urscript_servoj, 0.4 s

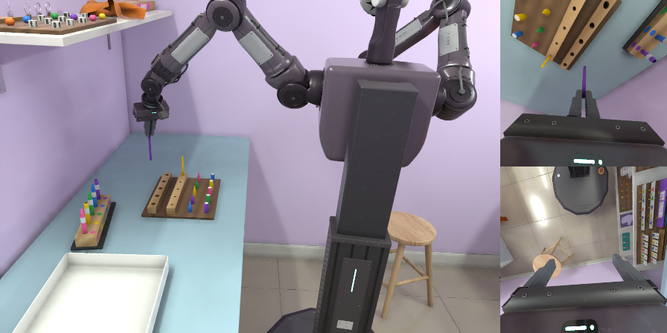R joints 144 1 -132 118 -32 33 -158, 375 -3 243, 0 0 -100, 0 100 0, 110. L joints 22 143 -88 102 -7 27 125, 151 727 252, 30 25 -92, -65 76 0, 6. Torso joints 770. Base. Camera -1087 207 730, 90 11 -42, 14 -99 5
servoj([2.5197, 0.0253, -2.3097, 2.0530, -0.5584, 0.5765, -2.7496]) # right
rq_move(0) # right
servoj([0.3888, 2.5018, -1.5298, 1.7821, -0.1187, 0.4668, 2.1885]) # left
rq_move(240) # left
set_torso([0.770])
set_base([0.000, 0.000, 0.0000])

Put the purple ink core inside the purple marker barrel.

servoj([2.5198, 0.0260, -2.3105, 2.0536, -0.5581, 0.5760, -2.7502]) # right
servoj([0.4403, 2.4788, -1.5939, 1.5748, -0.2134, 0.5490, 2.3370]) # left
rq_move(247) # left
set_base([0.000, 0.000, 0.0002])
